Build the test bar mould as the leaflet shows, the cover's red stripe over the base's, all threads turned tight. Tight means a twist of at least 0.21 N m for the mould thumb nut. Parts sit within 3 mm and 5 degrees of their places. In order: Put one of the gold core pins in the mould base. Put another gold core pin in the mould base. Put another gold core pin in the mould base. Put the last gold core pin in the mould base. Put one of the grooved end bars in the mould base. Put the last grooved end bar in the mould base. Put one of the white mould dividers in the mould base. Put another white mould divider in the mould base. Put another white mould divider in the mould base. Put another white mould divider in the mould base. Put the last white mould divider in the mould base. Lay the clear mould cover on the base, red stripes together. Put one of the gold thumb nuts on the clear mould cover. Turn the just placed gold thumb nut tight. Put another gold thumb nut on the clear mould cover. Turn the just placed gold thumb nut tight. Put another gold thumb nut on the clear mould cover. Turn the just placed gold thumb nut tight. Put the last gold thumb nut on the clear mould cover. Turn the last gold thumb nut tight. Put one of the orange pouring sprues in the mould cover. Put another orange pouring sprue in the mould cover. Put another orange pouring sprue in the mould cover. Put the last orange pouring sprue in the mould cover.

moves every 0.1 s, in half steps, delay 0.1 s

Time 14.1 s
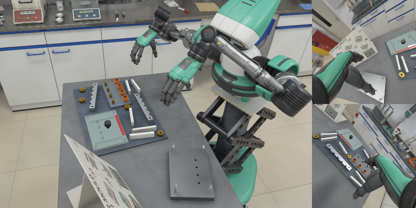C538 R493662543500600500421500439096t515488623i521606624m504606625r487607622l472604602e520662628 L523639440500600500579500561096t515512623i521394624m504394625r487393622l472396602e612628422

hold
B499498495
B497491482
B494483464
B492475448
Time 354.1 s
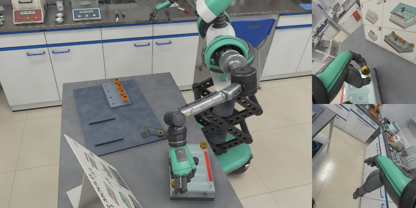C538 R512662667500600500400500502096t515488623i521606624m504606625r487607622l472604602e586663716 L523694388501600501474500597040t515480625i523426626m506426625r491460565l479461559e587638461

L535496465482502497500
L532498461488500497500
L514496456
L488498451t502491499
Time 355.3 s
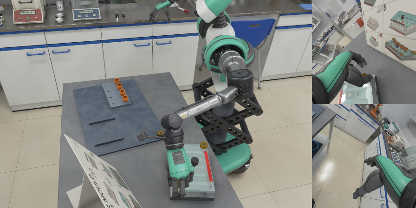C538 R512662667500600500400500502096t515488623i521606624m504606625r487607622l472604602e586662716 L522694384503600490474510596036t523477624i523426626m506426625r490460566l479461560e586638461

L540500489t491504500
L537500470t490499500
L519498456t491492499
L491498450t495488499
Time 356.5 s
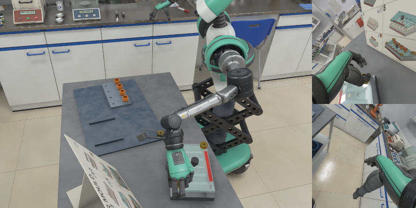C538 R512662667500600500400500502096t515488623i521606624m504606625r487607622l472604602e586662716 L522694384503600491475510596034t523475624i523426626m506426625r490460566l479461560e586637462

L541502489t491508500
L537500470t490501499
L518500458t491494499
L490498452t495489499
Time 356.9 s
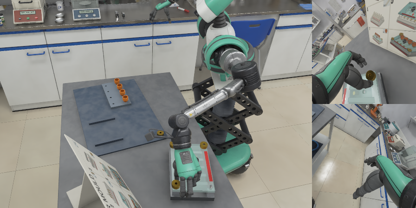C538 R513662667500600500400500502096t515488623i521606624m504606625r487607622l472604602e586662716 L529694381503600491474509596051t513492624i523426626m506426625r490460566l479461560e588636462

L466502468t501489500
L453504493t506490500
L457504519t509495501
L473504537t509501501
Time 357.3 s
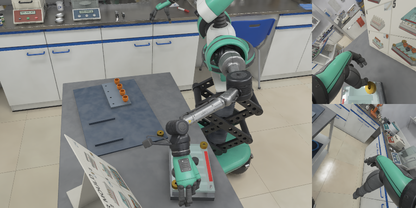C538 R513662667500600500400500502096t515488623i521606624m504606625r487607622l472604602e586662716 L523694377503600491475509596033t509474623i523426626m506426625r490460566l479461560e581647460

L494502543t507507502
L513502540t503511502
L530502526t498513502
L538502508t494511501
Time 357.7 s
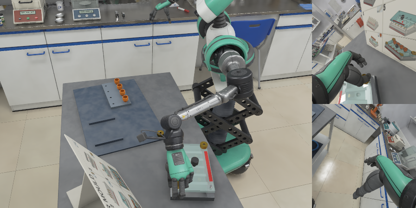C538 R512662667500600500400500502096t515488623i521606624m504606625r487607622l472604602e586662716 L522694384503600491475510596035t523476624i523426626m506426625r490460566l479461560e586637462

L541502489t492508500
L538502473t491500500
L517500460t490494499
L490498452t493487499
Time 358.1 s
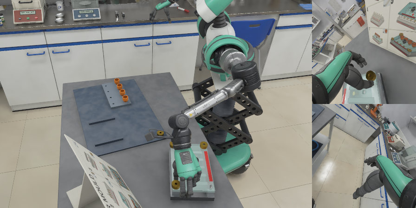C538 R512662668500600500400500502096t515488623i521606624m504606625r487607622l472604602e586662716 L528694383503600491474509596053t518494625i523426626m506426625r490460566l479461560e588634462

L467502466t499486499
L454504491t506487500
L457504519t509493501
L473502538t509500501
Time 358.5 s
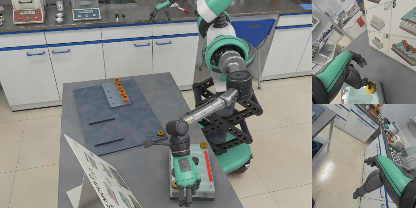C538 R513662667500600500400500502096t515488623i521606624m504606625r487607622l472604602e586662716 L523694376503600492475509596033t508474623i523426626m506426625r490460566l479461560e581647460

L494502543t507506502
L516502539t503510502
L530502526t498512502
L537502509t494512501
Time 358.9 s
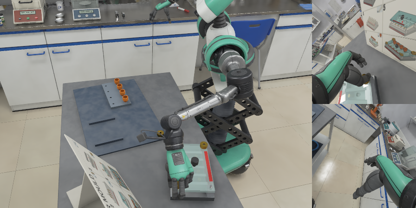C538 R512662667500600500400500502096t515488623i521606624m504606625r487607622l472604602e586662716 L522694384503600491475510596033t524474624i523426626m506426625r490460566l479461560e586637462

L535502509t492509501
L525502522t491502500
L508502527504504500500t491497500
L488504517508512501500t493496499
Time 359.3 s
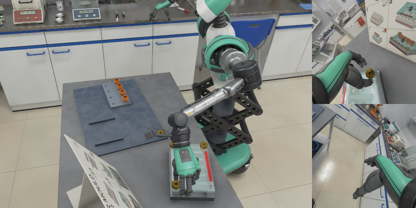C538 R512662667500600500400500502096t515488623i521606624m504606625r487607622l472604602e586662716 L528694386503600491474510596046t518486625i523426626m506426625r490460566l479461560e589632463

L478504501512518503500t495497499
L476504496512520503500t498497499
L480502496510516502500t501498500
Lt503499501
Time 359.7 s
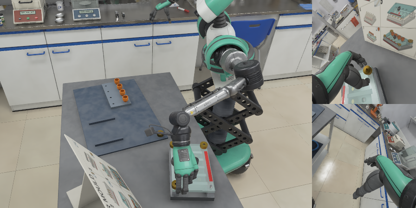C538 R512662667500600500400500502096t515488623i521606624m504606625r487607622l472604602e586662716 L524695388501600498486502599041t511482624i523426626m506426625r490460566l479461560e590634462

L498500499t504499501
Lt504499500
Lt503500500
L501500498t503500500
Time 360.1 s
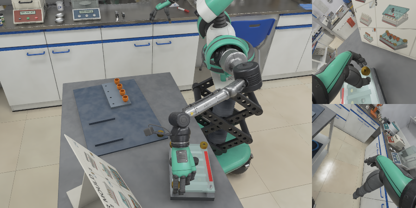C538 R512662667500600500400500502096t515488623i521606624m504606625r487607622l472604602e586662716 L523695388501600500488500599039t515480624i523426626m506426625r490460566l479461560e589634462

L509498493494494499500
L517498486490486498500t501500500
L522496483488480497500e492488503
L524498480488480497500t499500500e491494501
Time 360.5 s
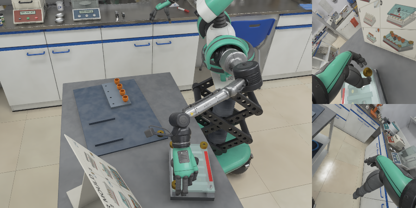C538 R513662667500600500400500502096t515488623i521606624m504606625r487607622l472604602e586662716 L526695386501600495480505598042t517483625i523426626m506426625r490460566l479461560e589633462

L530498470
L529500458t499495500
L504500450t500491499
L470500452t502491499
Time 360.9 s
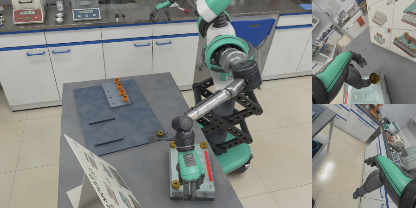C538 R513662667500600500400500502096t515488623i521606624m504606625r487607622l472604602e586662716 L531694380503600492475509596043t514484625i523426626m506426625r490460566l479461560e588634462

L450504479
L447504508t501500500
L460498533t500502501
L482498547
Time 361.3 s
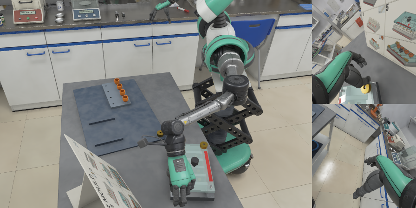C538 R512662667500600500400500502096t515488623i521606624m504606625r487607622l472604602e586662716 L520695378503600492475509597038t515479624i523426626m506426625r490460566l479461560e580649460

L512496544
L532500533
L542500514502498501500
L544500495t496500499
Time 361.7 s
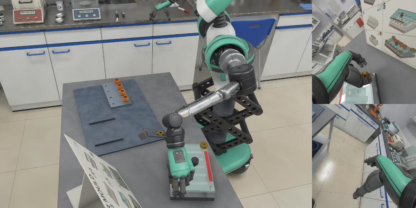C538 R512662667500600500400500502096t515488623i521606624m504606625r487607622l472604602e586662716 L524694385502600491475509596042t520483625i523426626m506426625r490460566l479461560e586635462

L543502475t494498499
L537500459t494493499
L507498449t496489499
L471500451498502499500t500491499
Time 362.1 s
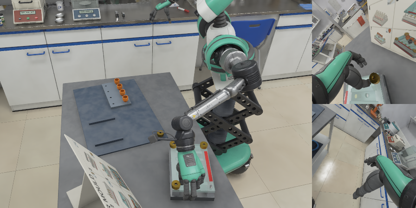C538 R513662667500600500400500502096t515488623i521606624m504606625r487607622l472604602e586662716 L530694378502600491474509596041t513481624i523426626m506426625r490460566l479461560e587636462

L453506478t502498500
L448504504t502501501
L457496525
L479498539t501502500
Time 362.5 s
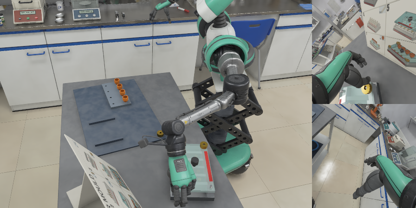C538 R512662667500600500400500502096t515488623i521606624m504606625r487607622l472604602e586662716 L520694378503600491475509596039t515480625i523426626m506426625r490460566l479461560e580649460

L501498544
L525500537
L538502523502498501500
L543500506t498500500
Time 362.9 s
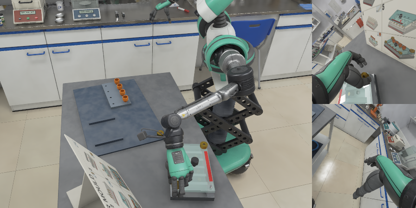C538 R512662667500600500400500502096t515488623i521606624m504606625r487607622l472604602e586662716 L523694385502599490475510596042t519482624i523426626m506426625r490460566l479461560e586636462

L545500487t495498500
L545500467t492495500
L527500453t490491500
L494498443t489483499
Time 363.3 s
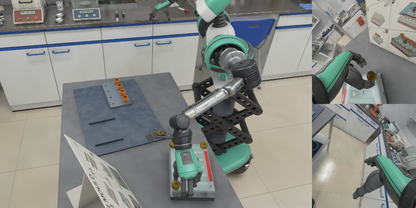C538 R512663668501600499400501502096t515488623i521606624m504606625r487607622l472604602e586662716 L529694382502600491474509596054t517495625i523426626m506426625r490460566l479461560e588633463

L462502457t498483498
L446508490t501494499
L451500518t503502500
L472498540
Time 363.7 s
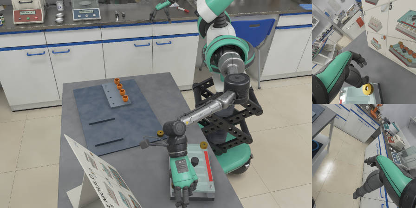C538 R512662667500600500400500502096t515488623i521606624m504606625r487607622l472604602e586662716 L521695377503600492474509596036t513477624i523426626m506426625r490460566l479461560e580649460

L496496546t502504501
L522500540
L537502527
L543502507
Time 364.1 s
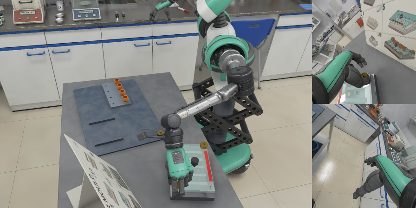C538 R512662667500600500400500502096t515488623i521606624m504606625r487607622l472604602e586662716 L523694385502599490474510596041t520482625i523426626m506426625r490460566l479461560e585636462

L538500503t494500500
L527500518
L511502524503504499500t489494499
L491502516508512501500
